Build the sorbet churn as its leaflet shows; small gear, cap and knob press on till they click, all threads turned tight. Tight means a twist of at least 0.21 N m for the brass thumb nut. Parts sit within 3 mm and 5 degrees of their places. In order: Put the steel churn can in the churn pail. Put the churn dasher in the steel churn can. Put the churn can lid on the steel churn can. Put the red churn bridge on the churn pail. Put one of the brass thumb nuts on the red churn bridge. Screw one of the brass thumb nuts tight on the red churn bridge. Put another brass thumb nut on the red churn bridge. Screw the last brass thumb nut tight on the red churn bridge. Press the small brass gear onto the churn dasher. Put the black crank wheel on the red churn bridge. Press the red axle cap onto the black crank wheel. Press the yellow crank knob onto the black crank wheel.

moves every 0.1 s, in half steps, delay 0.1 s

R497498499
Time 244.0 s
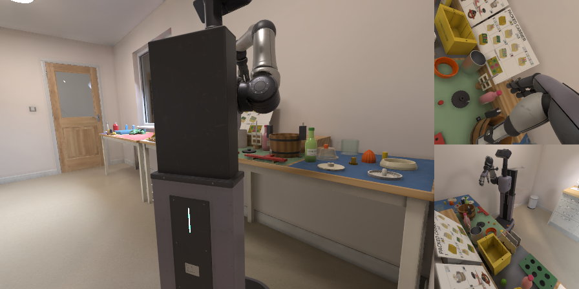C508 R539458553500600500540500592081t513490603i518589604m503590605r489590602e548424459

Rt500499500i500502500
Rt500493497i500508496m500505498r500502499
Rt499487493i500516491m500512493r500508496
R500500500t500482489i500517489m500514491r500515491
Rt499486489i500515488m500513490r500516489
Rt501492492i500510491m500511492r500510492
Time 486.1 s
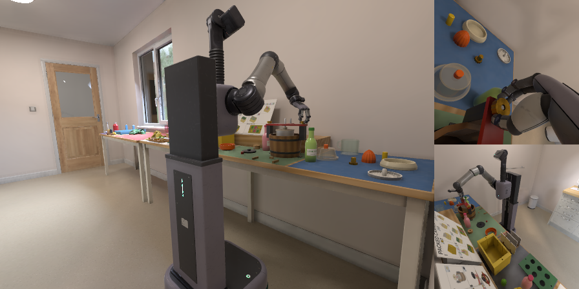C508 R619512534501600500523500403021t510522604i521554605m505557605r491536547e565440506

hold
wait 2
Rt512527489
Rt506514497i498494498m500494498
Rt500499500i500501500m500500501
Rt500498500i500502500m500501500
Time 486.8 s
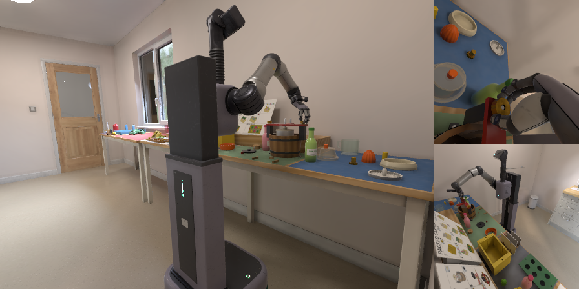C508 R619512533500600500515500401022t510521604i521555605m505557605r491536547e566441506

Rt501498500i500503500m500503500
Rt501497500i500503500m500504500
Rt501494500i500506500m500506500r500499502
Rt501495500i499505500m500504500r500499504
Rt501497500r500499504
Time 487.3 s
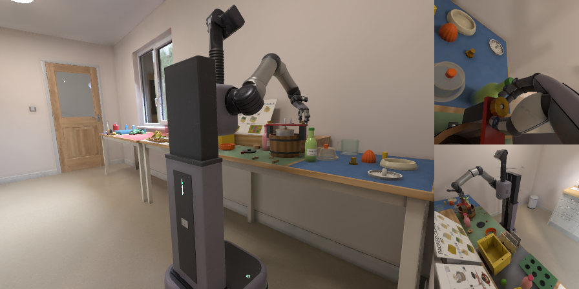C508 R618512533500600500514500401032t511517604i521560605m505562605r491536547e566441506

Rt501500500r500499505
Rr501499504
R498498501500474500500i500501500r501499504
R500494500500432500500t501500500r500500502
R500490500499392498500e460440458
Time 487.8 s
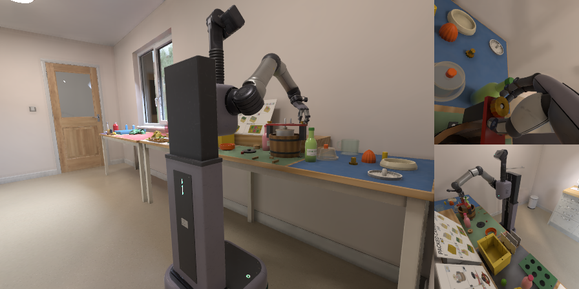C508 R619513534500600500520500402037t512514604i520564605m505564605r492533555e565439505

R498488501499366498500e456428438
R498488501499356498500e463428421
R496488501500352500500e473434408
R496488501500352500500e489442397
R494488502500352500500e506454385
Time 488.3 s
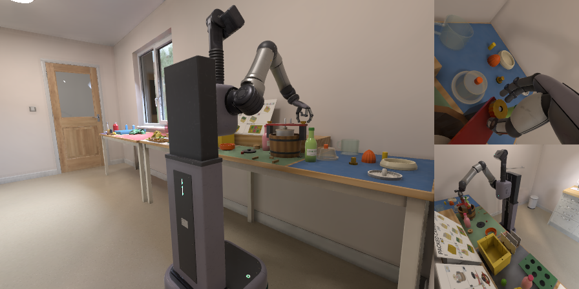C508 R619511533500600500587500451037t513514604i520564605m505564605r491534555e559427491

R494488502500352500500e530470373
R494490502500352500500e556492357
R494490502500354500500e587522341
R496490501502358499500e613560326
R496490501502360499500e632604325
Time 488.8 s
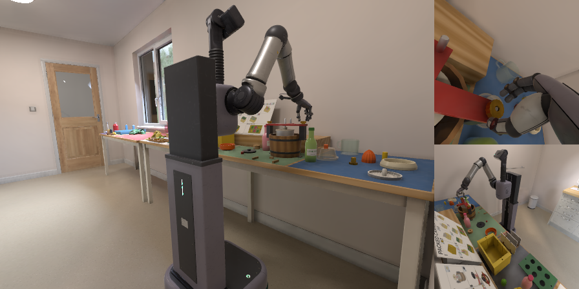C508 R619509534499600499590501544037t513514604i520564605m505564605r491534555e570426464

R499490503502364499500e639650340
R502480499503376497500m500501500e621668372
R506454494503412497500e578628415
R516442483504448499500
R535466458502476499500
